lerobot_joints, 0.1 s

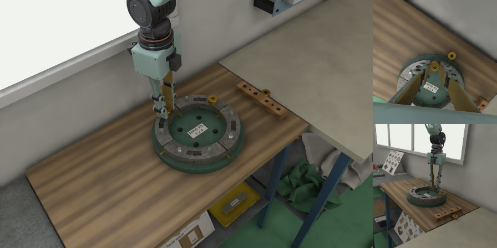R joints 79 47 96 0 36 169, 181 -810 898, 0 -1 -100, -93 -37 0, 31. Torso joints 150. Base. Camera 554 -224 1585, -41 -53 -74, -76 65 -5
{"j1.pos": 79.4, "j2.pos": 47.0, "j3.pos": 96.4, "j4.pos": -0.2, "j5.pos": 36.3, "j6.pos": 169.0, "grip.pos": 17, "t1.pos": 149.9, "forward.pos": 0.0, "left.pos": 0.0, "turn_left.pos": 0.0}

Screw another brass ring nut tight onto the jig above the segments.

{"j1.pos": 79.4, "j2.pos": 47.0, "j3.pos": 96.4, "j4.pos": -0.2, "j5.pos": 36.3, "j6.pos": 169.1, "grip.pos": 29, "t1.pos": 149.8, "forward.pos": -0.1, "left.pos": 0.0, "turn_left.pos": 0.0}
